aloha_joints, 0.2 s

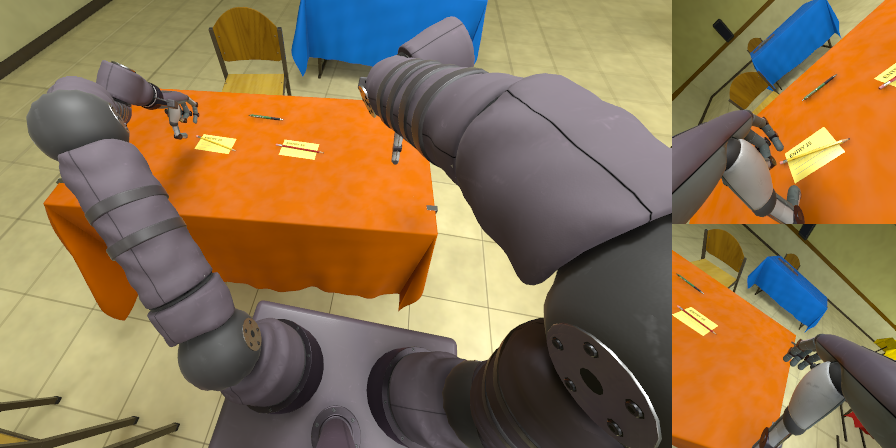R joints -95 30 -69 113 -13 33 37, 532 -27 277, 0 0 -100, 100 0 0, 114, tips 15 -24 137, 21 109 141, 4 109 141, -13 110 136, -28 111 118. L joints 27 36 -25 75 -135 -38 102, 644 601 100, 0 0 -100, -100 0 0, 33, tips 15 -8 126, 15 -76 127, 7 -35 80, -9 -32 70, -22 -32 63. Torso joints 418. Camera 39 15 697, 51 10 -86, 19 -98 0
[0.478, 0.632, -0.429, 1.305, -2.351, -0.664, 1.785, 0.29, 0.015, -0.008, 0.126, 0.015, -0.076, 0.127, 0.007, -0.035, 0.080, -0.009, -0.032, 0.070, -0.022, -0.032, 0.063, -1.664, 0.518, -1.212, 1.970, -0.226, 0.575, 0.652, 1.00, 0.015, -0.024, 0.137, 0.021, 0.109, 0.141, 0.004, 0.109, 0.141, -0.013, 0.110, 0.136, -0.028, 0.111, 0.118, 0.418]

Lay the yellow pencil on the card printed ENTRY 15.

[0.477, 0.617, -0.436, 1.314, -2.357, -0.674, 1.787, 0.29, 0.015, -0.008, 0.126, 0.015, -0.076, 0.127, 0.007, -0.035, 0.079, -0.009, -0.032, 0.070, -0.022, -0.032, 0.062, -1.664, 0.518, -1.212, 1.970, -0.226, 0.574, 0.652, 1.00, 0.015, -0.024, 0.137, 0.021, 0.109, 0.141, 0.004, 0.109, 0.141, -0.013, 0.110, 0.136, -0.028, 0.111, 0.118, 0.418]
